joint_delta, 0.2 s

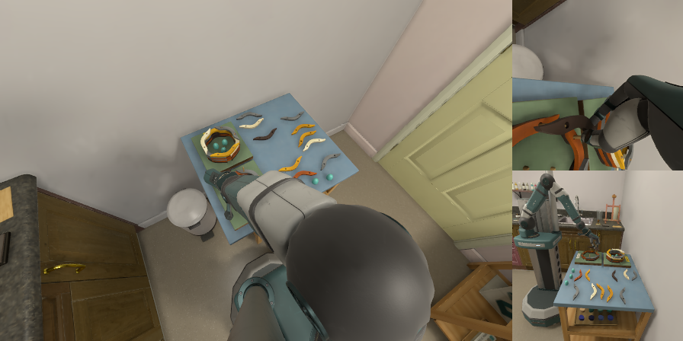R joints -97 29 120 -13 -39, -1 545 92, 35 27 -90, -61 80 0, 4, tips 15 32 125, 16 58 126, 7 44 70. Torso joints 608. Base. Head 62 63. Camera -30 229 740, 21 40 -89, 88 -47 0

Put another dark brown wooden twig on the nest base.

R500500500500500497t501505499i501496499m500500500 B500500500
